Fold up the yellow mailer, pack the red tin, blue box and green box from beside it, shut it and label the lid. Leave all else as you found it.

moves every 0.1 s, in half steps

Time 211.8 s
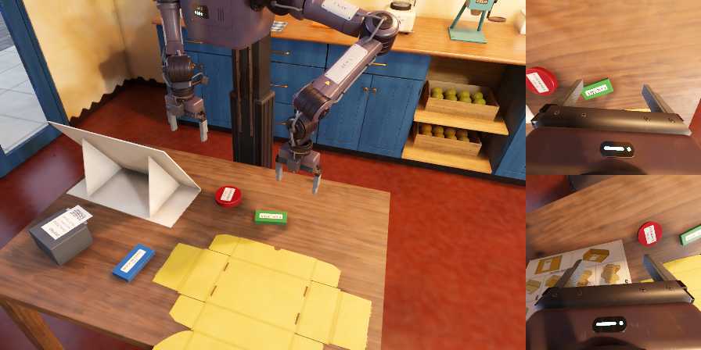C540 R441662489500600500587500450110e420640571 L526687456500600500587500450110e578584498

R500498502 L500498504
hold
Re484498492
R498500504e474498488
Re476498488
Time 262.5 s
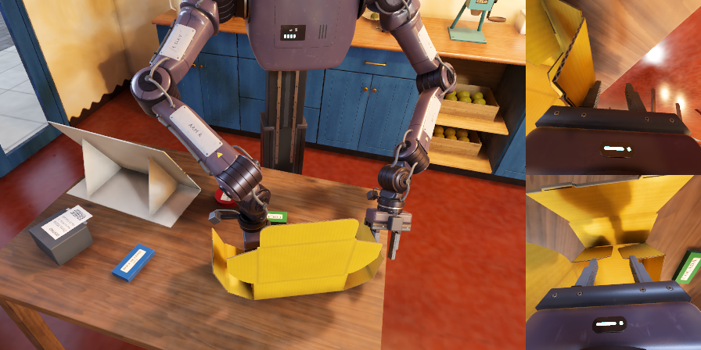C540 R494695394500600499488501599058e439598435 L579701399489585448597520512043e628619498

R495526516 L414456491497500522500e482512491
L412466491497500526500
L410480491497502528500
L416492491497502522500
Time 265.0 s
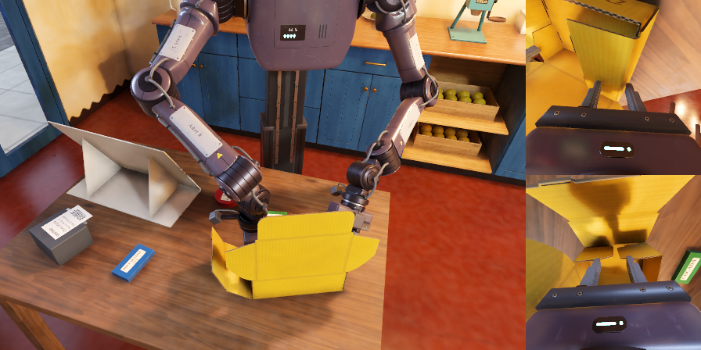C540 R494696394501600499488501599047e439598436 L548694396469578446590542511044e616626495

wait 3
R494522510
hold
hold
R494524508
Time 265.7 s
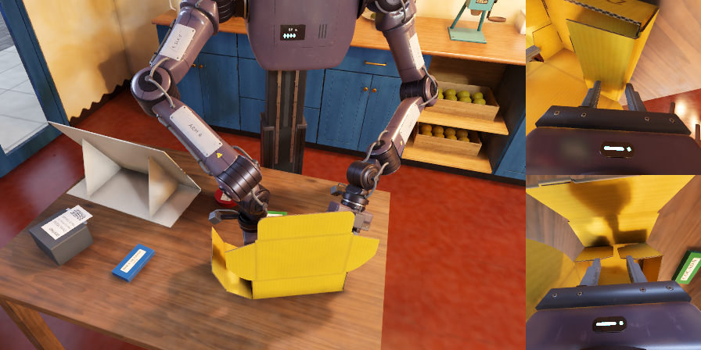C540 R494696394501600499488501599047e439598436 L548694396469578446590542511044e616626495

hold
hold
R494524506 L498514500502502490500
R494524504 L496526498503502480500
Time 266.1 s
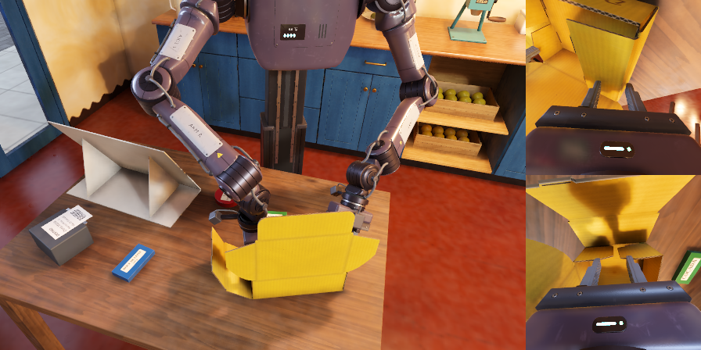C540 R494696394500600499488501599046e439598435 L548695396471579446591540510045e616626494

L496528498505502474500
R494524504 L498528498505500470500
L498530498503500468500
L500532500503500470500
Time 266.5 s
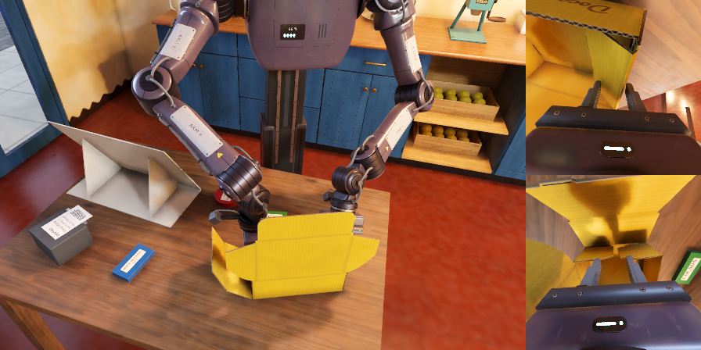C540 R494696394501600499488501599046e439598435 L547701395489585448598519510045e611627488

L500530500503500474500
R494524504 L500528500503500478500
L500522500503500482500
L498514500502500488500
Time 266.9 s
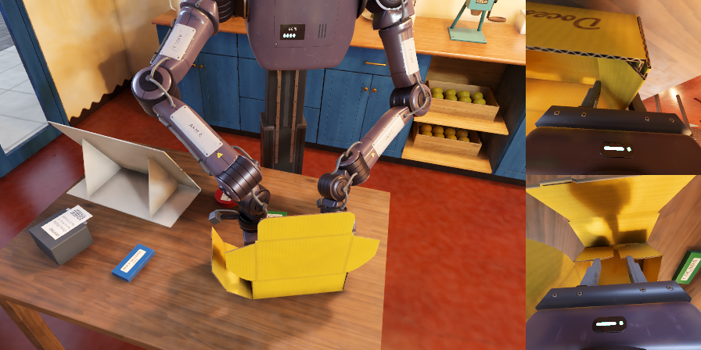C540 R494696394501600499488501599046e439598435 L547706396503586450599502510045e606627482

L500506498
hold
hold
L506504500500500500460
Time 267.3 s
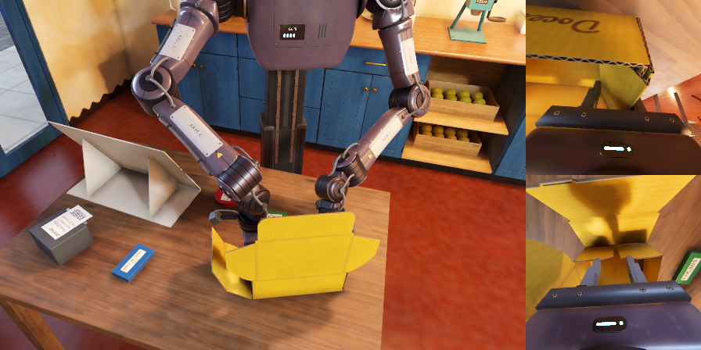C540 R494696394501600499488501599046e439598435 L547707396505586450599500510045e605627481

L514506501500500500460
L518506501502498500460e512496500
L518504501500498500460
L518504501500500498500
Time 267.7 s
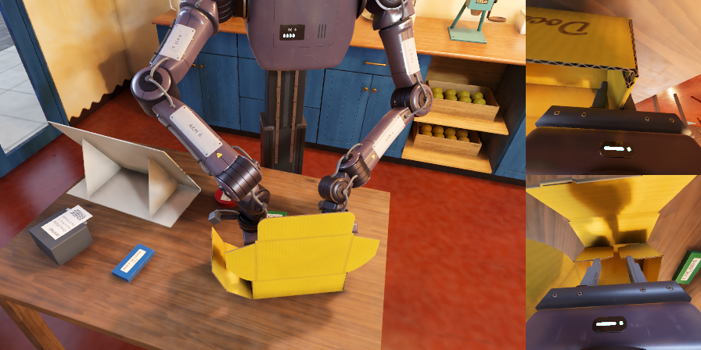C540 R494696394501600499488501599046e439598435 L550708396505586450599501511014e608627482

L506500500
hold
L500498500
L500496500
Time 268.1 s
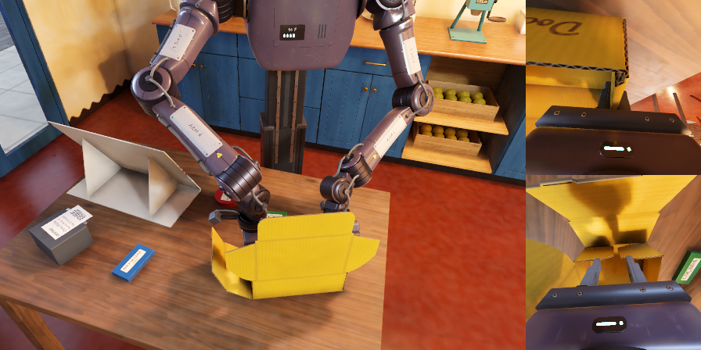C540 R494696394501600499488501599046e439598435 L551708396506586450599500511008e608627482

hold
hold
R496524504
L500498500500500502509
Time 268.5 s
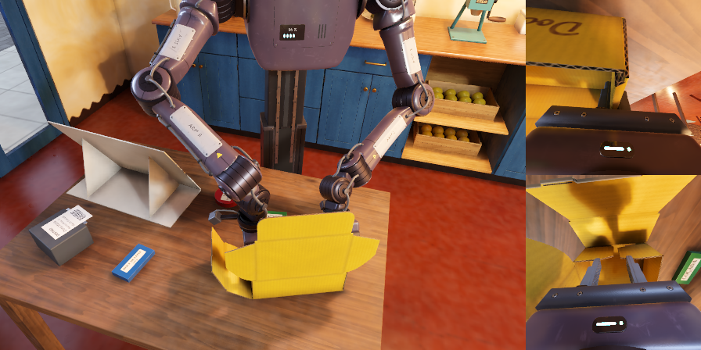C540 R494696394501600499488501599046e439598435 L551708396506586450599499511008e608627482

L500500500
L500502500
L500504500
L502506500
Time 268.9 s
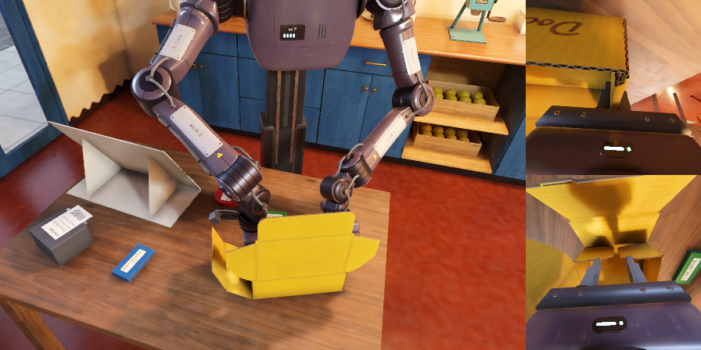C540 R494696394500600499488501599046e439598435 L551708396505586450599500511009e608627482

L502512500
L502520500
L502526500502500500509
L502530500502500500500
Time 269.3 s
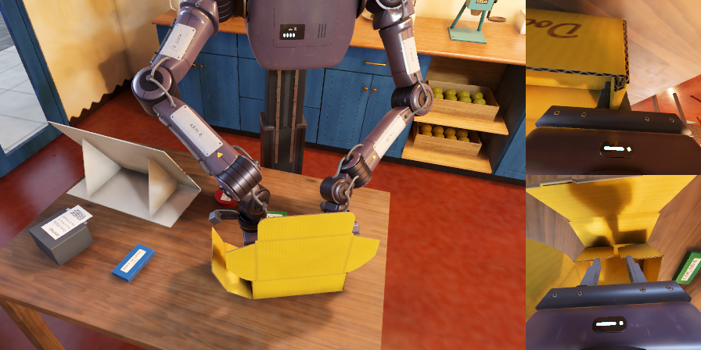C540 R494696394501600499488501599046e440598435 L551709396505586450599500511009e607627482

L502534500
L502538500
hold
L502534498
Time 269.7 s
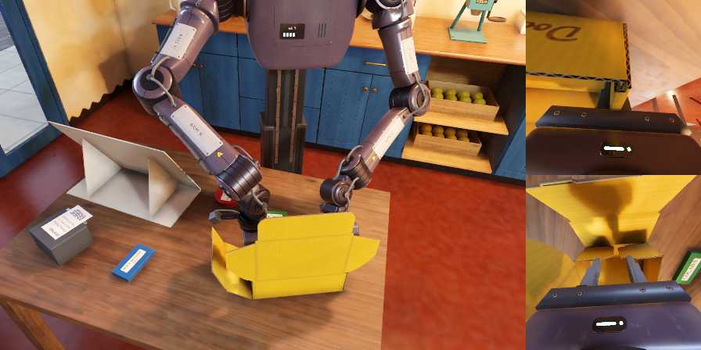C540 R494696394501600499488501599047e440598435 L551711396505587452599500511010e606627481

hold
hold
L502532498
L502532498496502498505
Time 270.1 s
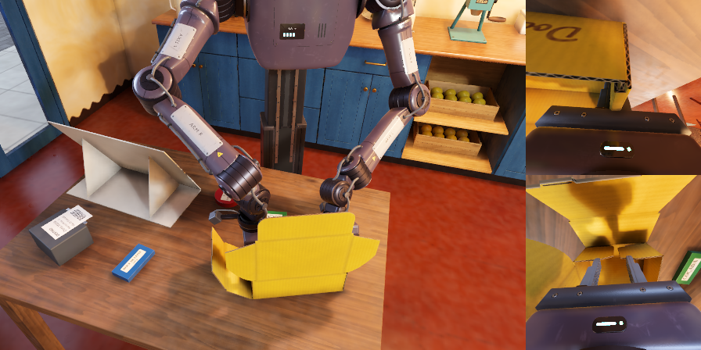C540 R494696394501600499488502599046e440599435 L551711396505588452599500511009e606627481

R494506510502508498500 L502530498
R493476516500522494500 L502526498
R493456518498532490500 L504522498
R492452512494534488497 L504518498
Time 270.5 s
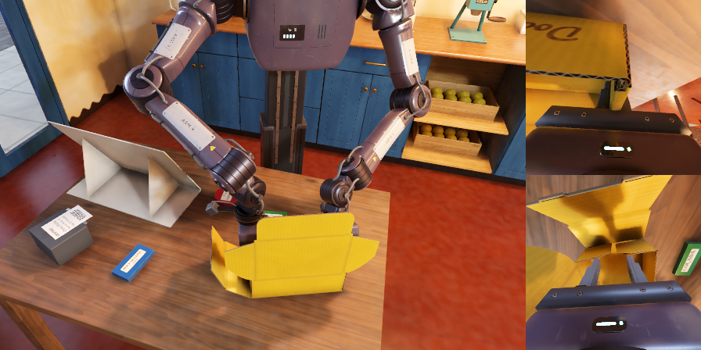C540 R493691396504600497503503600048e433598438 L551711396505588453600500510009e606627482

R492460508494534488500 L504516498
R494466502493536486500
R494472500494536488500
R492474500494534488500
